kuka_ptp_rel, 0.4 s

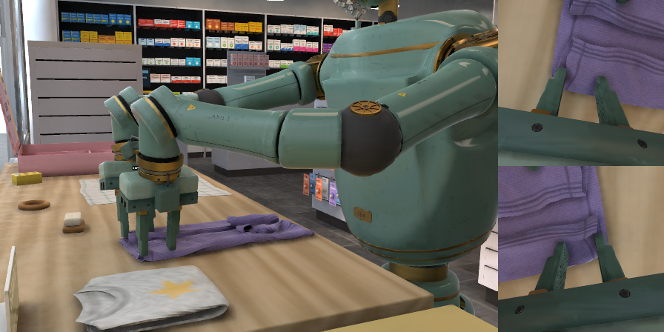R joints 87 12 -75 62 110 -100 -16, 617 -35 23, 0 22 -98, 100 8 2, 33. L joints 83 17 -70 70 109 -105 -2, 605 65 23, 0 -22 -98, -99 -11 2, 36. Torso joints 224. Base. Camera 781 823 267, -40 -90 -15, -92 40 1

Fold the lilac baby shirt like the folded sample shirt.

R: PTP_REL {A1 -0.76, A2 -0.21, A3 0.00, A4 -0.72, A5 -0.85, A6 0.79, A7 -0.95}
L: PTP_REL {A1 -0.75, A2 -0.34, A3 -0.01, A4 -0.89, A5 -0.93, A6 0.77, A7 -1.08}
L: GRIP(31.7)
